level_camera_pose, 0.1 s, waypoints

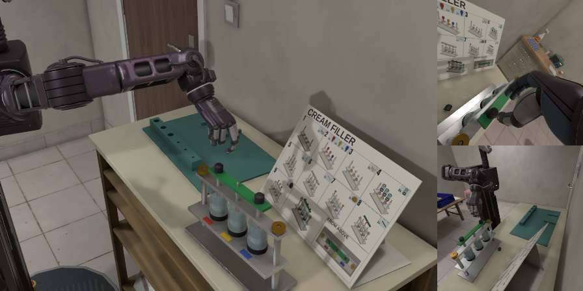R 2 568 936, -3 100 -4, 77 0 -64, 32, tips 13 17 104, 20 61 105, 6 62 105, -8 34 55, -18 33 49. Base. Camera 862, 0 52 85, 100 1 0
R500642484497600496577500436032t500500500i500500500m500500500r500500500l500500500 B500500500

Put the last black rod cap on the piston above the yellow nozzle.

R507642491488597480584499446032m500499500r500500499l501500499
